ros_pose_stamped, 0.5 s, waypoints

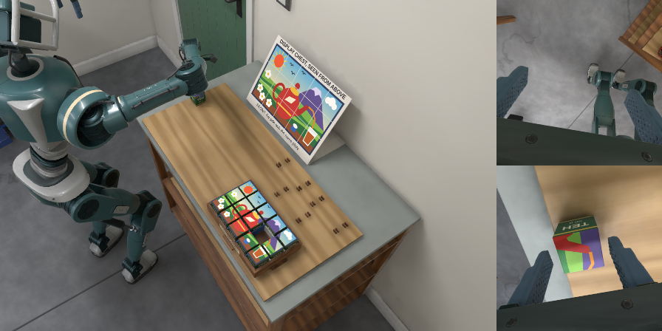R 534 -167 876, 0 0 -100, -32 -95 0, 64. L 414 358 1104, 0 0 -100, 0 -100 0, 110. Base. Camera -322 -1051 2011, 48 35 -81, 59 -81 0
right_pose: {position: {x: 0.5341, y: -0.1672, z: 0.8758}, orientation: {x: 0.987, y: -0.162, z: 0.000, w: 0.002}}
right_gripper: {position: 0.0639}
left_pose: {position: {x: 0.4137, y: 0.3582, z: 1.1041}, orientation: {x: 1.000, y: 0.000, z: 0.000, w: 0.000}}
left_gripper: {position: 0.1100}
base: {forward: 0.0000, left: 0.0000, turn_left: 0.000}

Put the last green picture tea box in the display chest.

right_pose: {position: {x: 0.5340, y: -0.1675, z: 0.8754}, orientation: {x: 0.986, y: -0.166, z: 0.000, w: 0.002}}
right_gripper: {position: 0.0429}
left_pose: {position: {x: 0.4136, y: 0.3581, z: 1.1042}, orientation: {x: 1.000, y: 0.000, z: 0.000, w: 0.000}}
base: {forward: 0.0000, left: -0.0002, turn_left: 0.000}
